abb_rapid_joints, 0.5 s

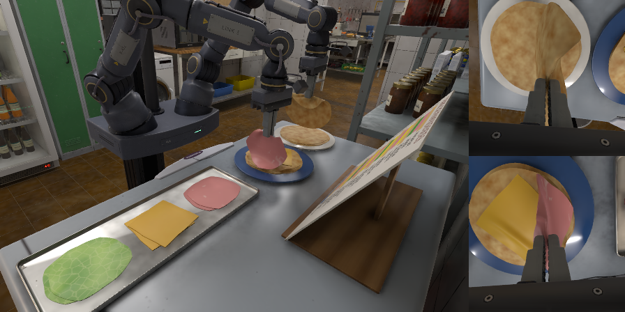R joints -20 51 12 66 -29 75 45, 548 -2 115, 0 0 -100, -11 -99 0, 3. L joints -6 29 -4 77 -19 76 11, 528 251 172, 0 0 -100, 8 -100 0, 3. Torso joints 524. Base. Camera 920 -577 402, -57 67 -48, 75 67 4
T_ROB_R: MoveAbsJ [-19.7,51.5,12.5,66.0,-28.5,75.4,45.2], vmax, fine, tool0;
T_ROB_R: g_MoveTo 3.4;
T_ROB_L: MoveAbsJ [-5.8,29.2,-4.2,76.6,-18.6,75.5,11.4], vmax, fine, tool0;
T_ROB_L: g_MoveTo 3.2;
Set_torso [524.1];
Set_base [0.0,0.0,0.0];

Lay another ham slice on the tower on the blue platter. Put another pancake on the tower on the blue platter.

T_ROB_R: MoveAbsJ [-25.4,64.2,11.5,56.7,-28.8,72.9,48.8], vmax, fine, tool0;
T_ROB_R: g_MoveTo 5.8;
T_ROB_L: g_MoveTo 5.5;
